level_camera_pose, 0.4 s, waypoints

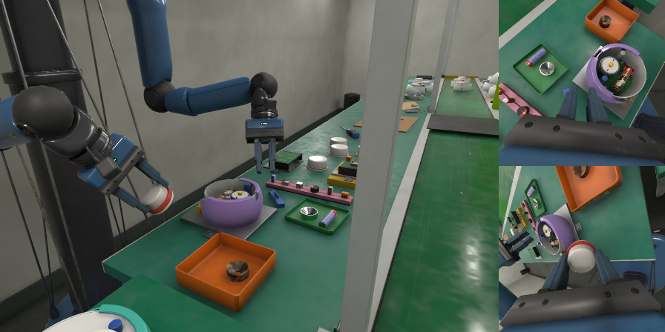R -194 260 539, 47 79 39, -54 61 -58, 49. L 34 282 718, 0 81 -59, -100 3 5, 22. Base. Camera 383, -1 36 93, 100 2 0
R452565385547579539446561442049 L509571430500581441400503505022 B500500500

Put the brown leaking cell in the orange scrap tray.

R452565385547579539446561442041 L486565417477580445411506546022
